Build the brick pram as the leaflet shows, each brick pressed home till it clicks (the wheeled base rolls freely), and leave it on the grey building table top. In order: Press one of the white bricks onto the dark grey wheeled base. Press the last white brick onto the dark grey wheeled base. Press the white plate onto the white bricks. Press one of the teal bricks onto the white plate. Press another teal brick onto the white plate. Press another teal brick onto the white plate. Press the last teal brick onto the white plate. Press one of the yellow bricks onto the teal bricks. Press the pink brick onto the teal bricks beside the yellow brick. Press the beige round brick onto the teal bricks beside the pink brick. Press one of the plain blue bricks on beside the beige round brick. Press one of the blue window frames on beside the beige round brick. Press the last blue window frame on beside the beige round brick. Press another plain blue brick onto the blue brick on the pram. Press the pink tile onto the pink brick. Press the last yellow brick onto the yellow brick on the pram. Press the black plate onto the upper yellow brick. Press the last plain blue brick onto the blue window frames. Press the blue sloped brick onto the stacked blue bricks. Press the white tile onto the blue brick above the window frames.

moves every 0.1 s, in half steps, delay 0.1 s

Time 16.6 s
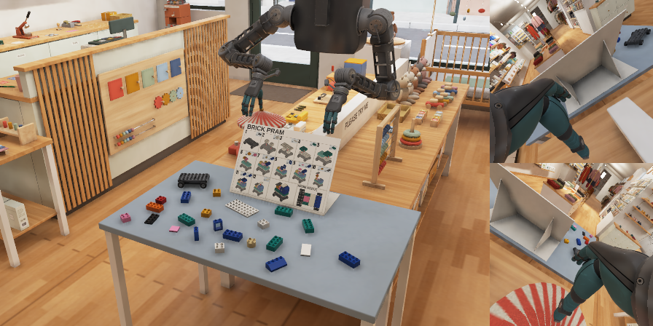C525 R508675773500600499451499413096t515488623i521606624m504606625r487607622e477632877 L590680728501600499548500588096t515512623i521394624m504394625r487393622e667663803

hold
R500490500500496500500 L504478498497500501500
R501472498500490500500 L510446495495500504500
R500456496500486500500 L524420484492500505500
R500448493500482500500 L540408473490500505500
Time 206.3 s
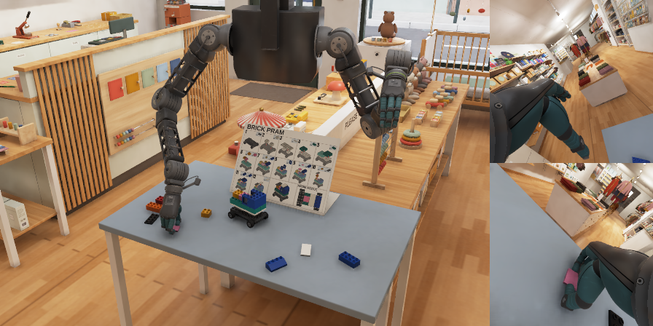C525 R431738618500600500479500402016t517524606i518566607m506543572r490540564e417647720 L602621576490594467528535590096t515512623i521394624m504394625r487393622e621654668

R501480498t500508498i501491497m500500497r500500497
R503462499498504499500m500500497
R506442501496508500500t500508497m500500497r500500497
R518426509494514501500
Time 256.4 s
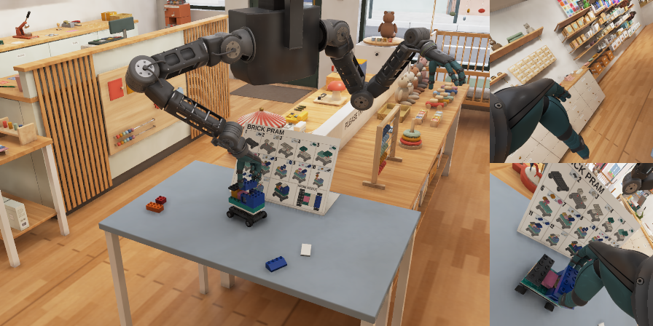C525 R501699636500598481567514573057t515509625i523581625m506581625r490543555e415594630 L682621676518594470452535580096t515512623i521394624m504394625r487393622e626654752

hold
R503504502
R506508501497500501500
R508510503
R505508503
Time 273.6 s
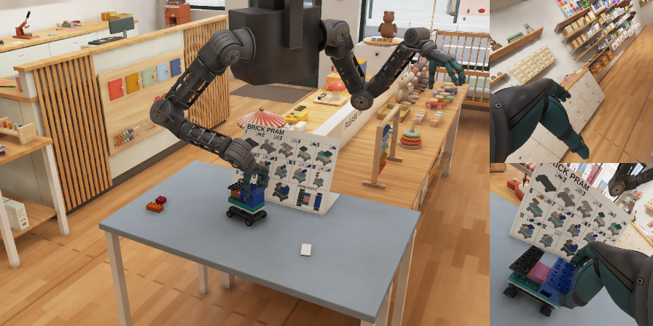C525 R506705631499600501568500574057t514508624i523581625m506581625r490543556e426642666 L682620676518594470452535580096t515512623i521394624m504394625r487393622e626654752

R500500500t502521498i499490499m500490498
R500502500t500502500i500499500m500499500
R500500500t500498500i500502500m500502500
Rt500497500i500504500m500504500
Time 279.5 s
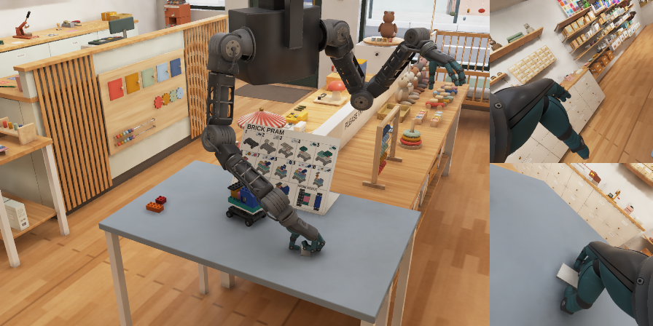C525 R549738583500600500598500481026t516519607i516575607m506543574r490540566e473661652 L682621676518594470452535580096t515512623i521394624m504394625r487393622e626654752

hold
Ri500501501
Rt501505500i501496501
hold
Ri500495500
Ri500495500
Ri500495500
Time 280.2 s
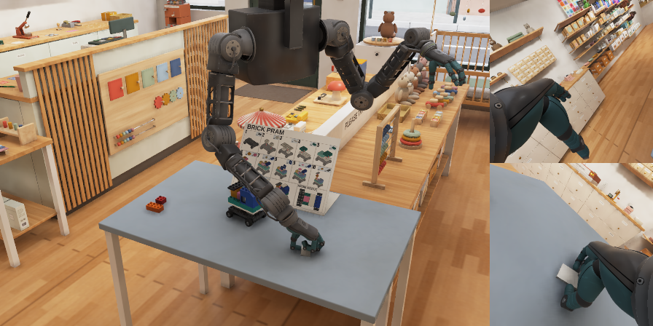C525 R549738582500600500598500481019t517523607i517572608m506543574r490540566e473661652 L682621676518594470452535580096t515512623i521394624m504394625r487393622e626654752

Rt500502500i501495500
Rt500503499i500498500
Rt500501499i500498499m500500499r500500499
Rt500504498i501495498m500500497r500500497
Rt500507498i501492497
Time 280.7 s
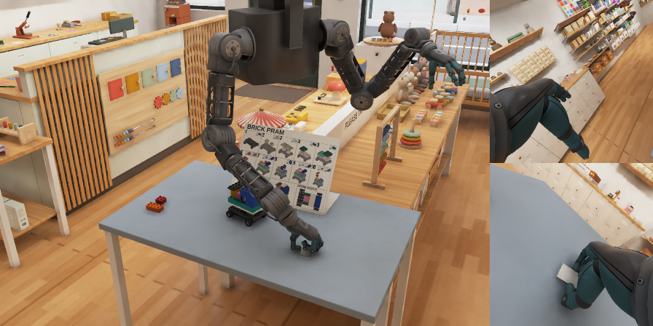C525 R549738583500600500598500481016t517524606i517567607m506543574r490540566e473661652 L682621676518594470452535580096t515512623i521394624m504394625r487393622e626654752

R500494500m500500497r500500497
R500480500t501508498i502491497m500500497r500500497
R499460502502504501500t501509497m500500497r500500497
R495438504504510500500m500500497r500500497
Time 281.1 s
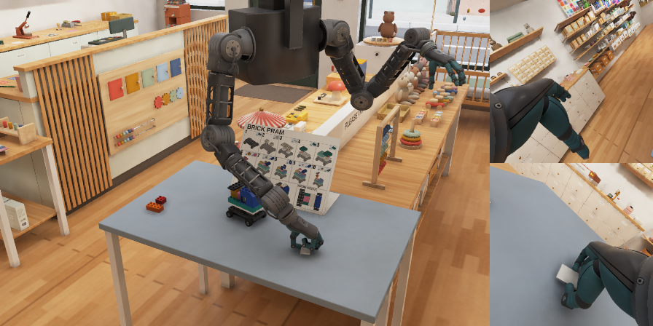C525 R549735583500600500598500481015t517525607i518567608m506543570r490540562e473661652 L682621676518594470452535580096t515512623i521394624m504394625r487393622e626654752

R489420510506514499500m500500497r500500497
R479406522506516499500
R466404536507518497500m500500497r500501498
R452412550508520498500e448498562
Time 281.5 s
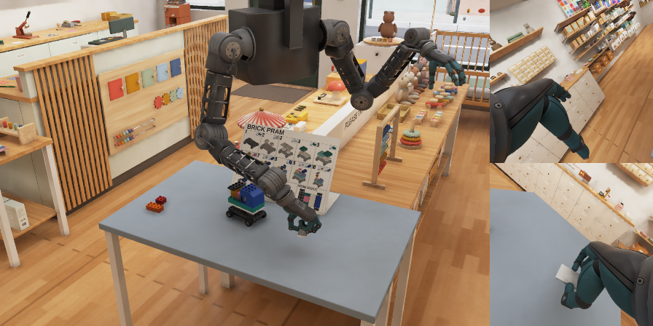C525 R546718586501600503596500471015t518525607i518567608m506543566r490540558e466661657 L682621676518594470452535580096t515512623i521394624m504394625r487393622e626654752

R442424563508520498500e446496572
R437438571508520498500m500501498r500501499e442488582
R429450576508518498500e438480589
R424462580508518498500e440472597
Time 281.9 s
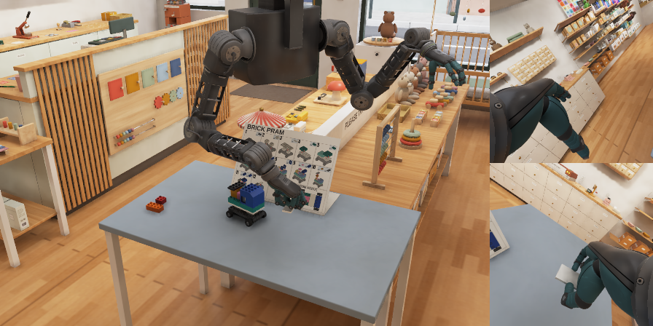C525 R533703599504600508590500457015t518525607i518567608m506544564r490542557e454660671 L682620676518594470452535580096t515512623i521394624m504394625r487393622e626654752

R423472582508520495500m500501499r500501499e444464606
R422482584508520495500e449454612
R422488584508518495500e455442614
R426492581507518497500
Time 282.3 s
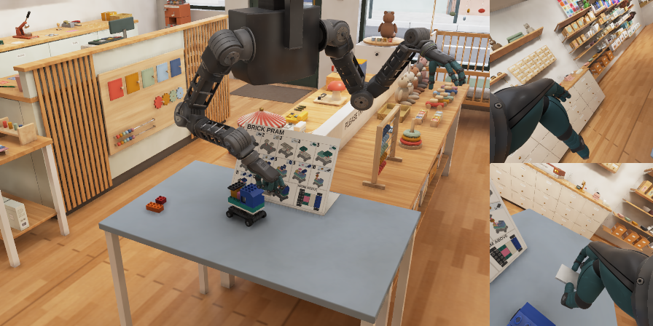C525 R517698617508599512583500445016t518525607i518567608m506545562r490543556e443652693 L682621676517594470452535580096t515512623i521394624m504394625r487393622e626654752

R431496573507518497500
R441500565507514497500
R452506550504512498500e472438556
R467516534501508498500e475454529
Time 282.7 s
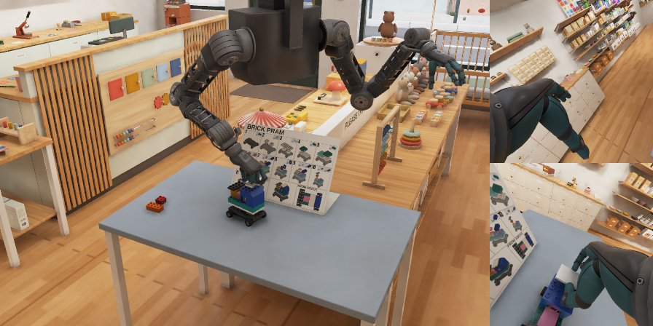C525 R504697631512598515576500436016t518525607i518567608m506545562r490543556e436638714 L682621676518594470452535580096t515512623i521394624m504394625r487393622e626654752

R481520519501504498500e477472507
R493512507503502499500e487488499
R499504502e495496497
hold
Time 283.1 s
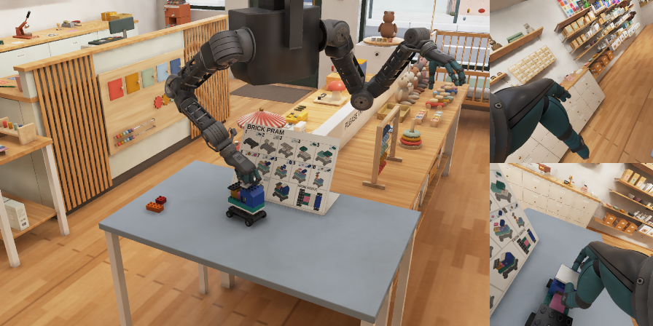C525 R500700635514598516574501433016t518525607i518567608m506545562r490543556e432631718 L682621676518594470452535580096t515512623i521394624m504394625r487393622e626654752

hold
R500502500
R497506498504502498500
R494510499509502496500
R494510499509502496500
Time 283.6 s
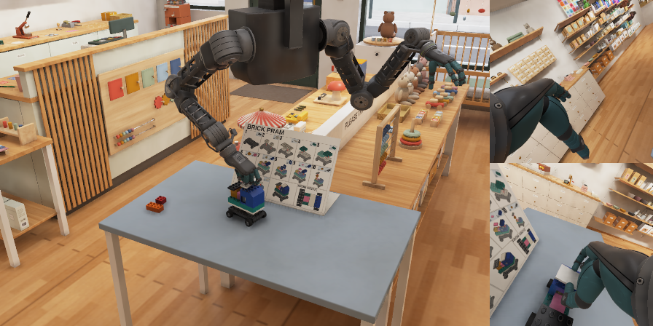C525 R500701635514598517574501433016t518525607i518567608m506545562r490543556e431631717 L682621676518594470452535580096t515512623i521394624m504394625r487393622e626654752

R497510498507502497500
R498510499
R500506500
R502502504
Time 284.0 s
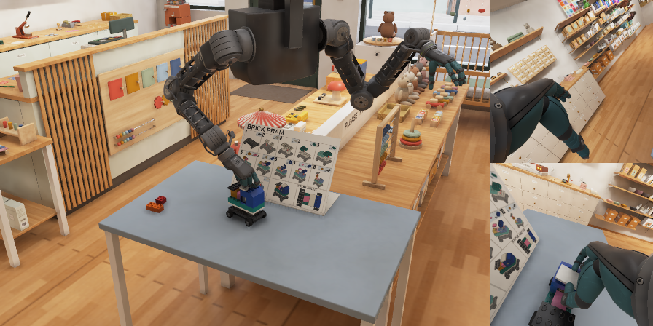C525 R500703635517596522573503432016t518525607i518567608m506545562r490543556e431632715 L682621676518594470452535580096t515512623i521394624m504394625r487393622e626654752

hold
R504500505
R502502504494500506500
R502502504489500510500
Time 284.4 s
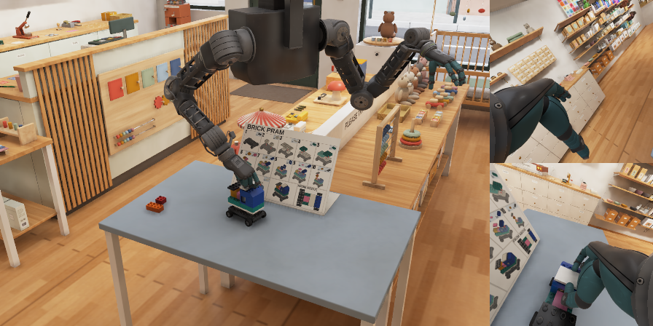C525 R500703636516596521573503432016t518525607i518567608m506545562r490543556e431632716 L682621676518594470452535580096t515512623i521394624m504394625r487393622e626654752

R503502502490500508500
hold
hold
hold
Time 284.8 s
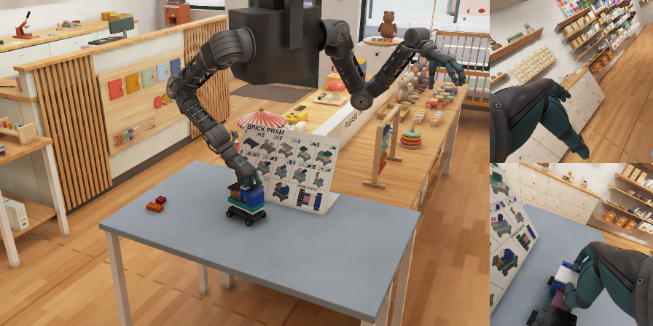C525 R500703636512598516573503432016t518525607i518567608m506545562r490543556e433632718 L682621676518594470452535580096t515512623i521394624m504394625r487393622e626654752

hold
hold
hold
R501502503
hold
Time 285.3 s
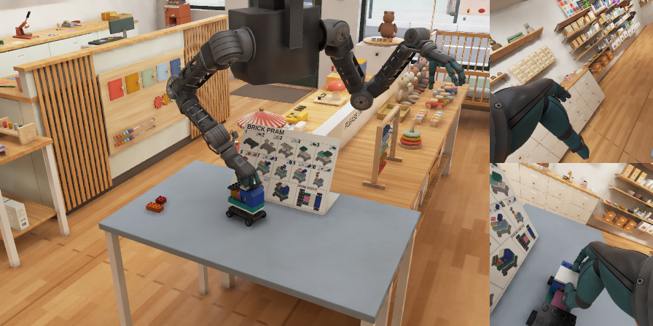C525 R500703636512598516573503432016t518525607i518567608m506545562r490543556e433632718 L682621676518594470452535580096t515512623i521394624m504394625r487393622e626654752

hold
hold
Rt501507497i500492497
R499502502t500503499i500496499
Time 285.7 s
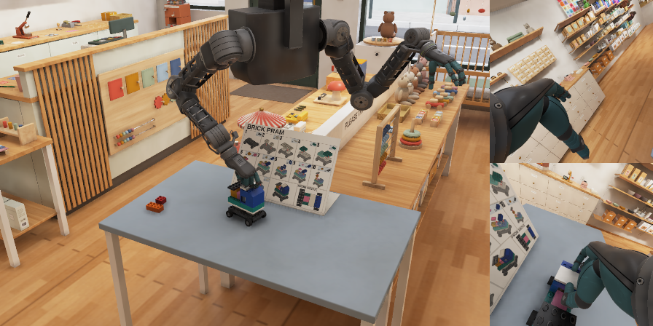C525 R500703636512598516573503432016t518525607i518567608m506545562r490543556e433632718 L682621676518594470452535580096t515512623i521394624m504394625r487393622e626654752

Rt500499500i500501500
Rt500497500i500503500
R502500501t500494501i500505500
R500496500t499492500i499508500m500499504r500499504
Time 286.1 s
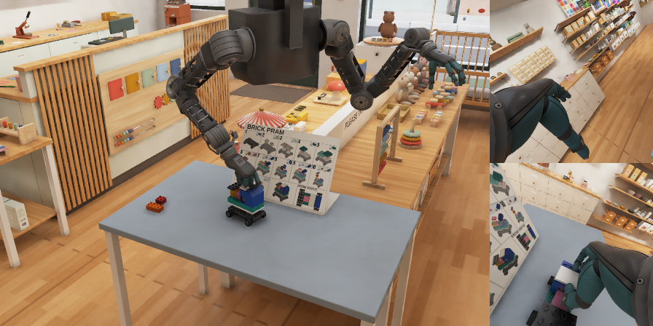C525 R500704636512598516573503432019t517523607i518569608m506545562r490543556e433632719 L682621676518594470452535580096t515512623i521394624m504394625r487393622e626654752

R501492498t499496500m500498507r500498506
R500488500499500502500t499499499m500499508r500497507
R502490501491500506500m500499507r500499505
R502494501483498513500i499500500m500500505r500500504e504488517
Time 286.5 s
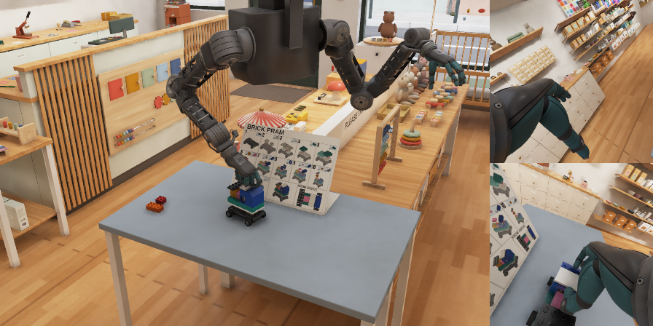C525 R500702636511598515573503432026t516518607i517576608m506544570r490540563e433632719 L682621676518594470452535580096t515512623i521394624m504394625r487393622e626654752

R503498502477498514500e496484514
R503496499477496514500e492484509
R500496500486498510500m500500501
hold
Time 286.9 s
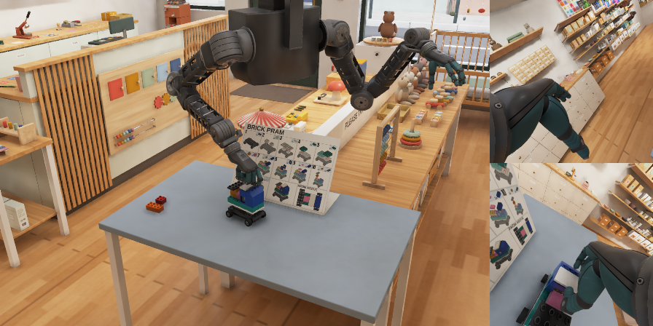C525 R500701636500600501574500433026t516518607i516576608m506543574r490541565e433629722 L682621676518594470452534580096t515512623i521394624m504394625r487393622e626654752

hold
hold
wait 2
Rt501512500i501488500
hold
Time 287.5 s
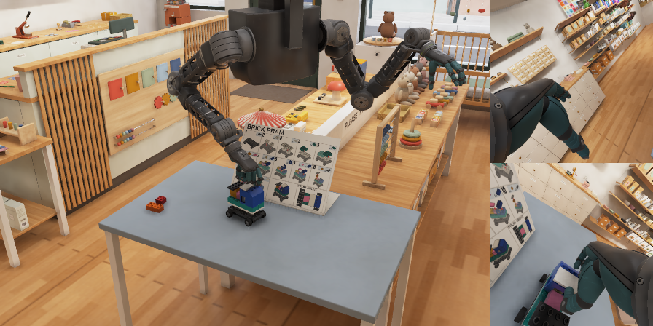C525 R500701636499600500574501433026t516519607i516575608m506543574r490541566e433628723 L682621676518594470452535580096t515512623i521394624m504394625r487393622e626654752

Ri501488500
hold
Rt500503500
Rt500495499i501497498
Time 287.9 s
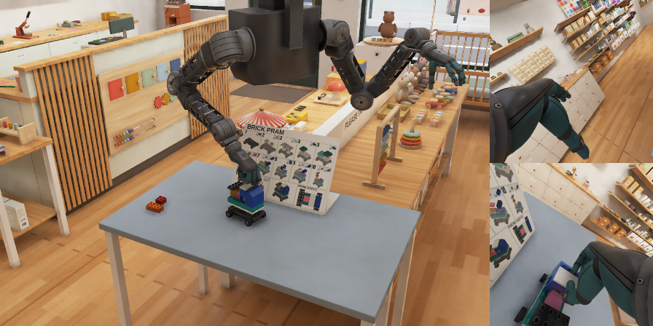C525 R500701636499600500574501433007t517530607i518562608m506543574r490541566e433629723 L682621676518594470452535580096t515512623i521394624m504394625r487393622e626654752

Rt500498500i500500499
Rt500499499i500498499
Rt501505499i501496499m500500498r500500498
Rt500501500i500500501m500501500r500500501
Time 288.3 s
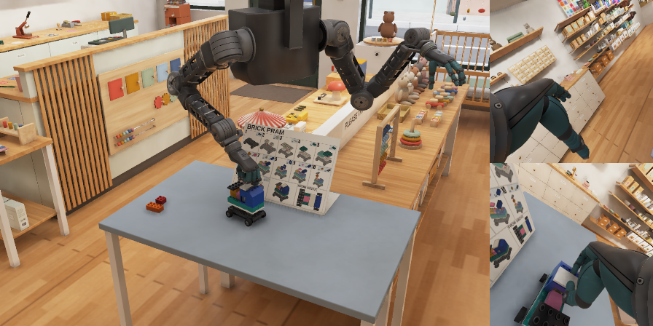C525 R500701636499600500574501433008t517529606i518561607m506543574r490541565e433629723 L682621676518594470452535580096t515512623i521394624m504394625r487393622e626654752

Rt500503499i500498499m500500499r500500499
Rt500501501i499503501m500500501r500500501
R500504500
R499508502498500499500
R499512502
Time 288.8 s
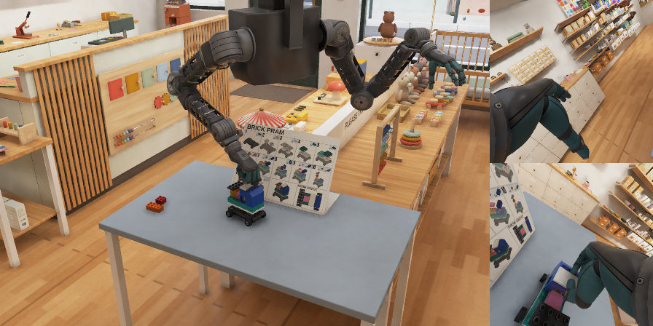C525 R500701636499600500574501433005t517532606i518561607m506543574r490541565e433629722 L682621676518594470452535580096t515512623i521394624m504394625r487393622e626654752

R499512502
R499510502
R497514505
R496516507
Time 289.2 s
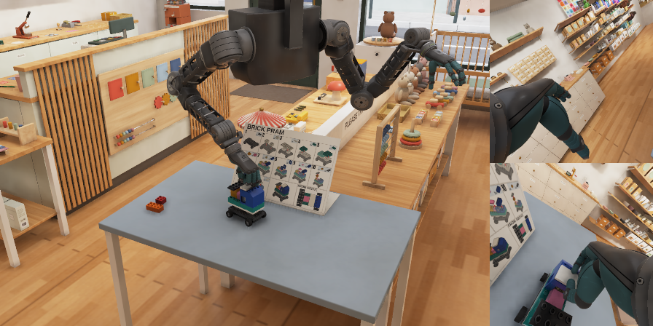C525 R500703636500600499574499433005t517533606i518561607m506543574r490541566e433628723 L682621676518594470452535580096t515512623i521394624m504394625r487393622e626654752

R496520507
R496522507i500501502
R496526507t500498502
R495528508
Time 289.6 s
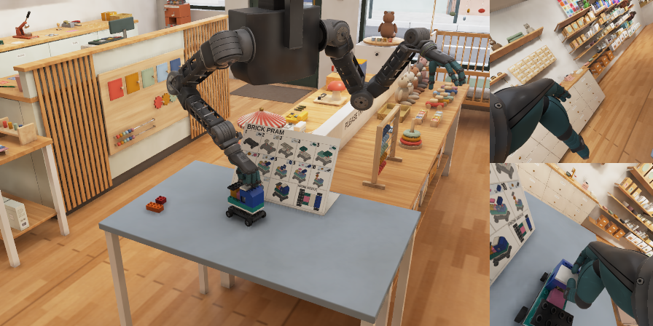C525 R500704636501600499574499433004t517533605i518561606m506543574r490541566e433628723 L682621676518594470452535580096t515512623i521394624m504394625r487393622e626654752

R495530508i499501503
R501500503500500500500i499502503
R501500503502500501500t500501501i500499501m500500499r500500499
Rt500504499i500497499m500500497r500500497
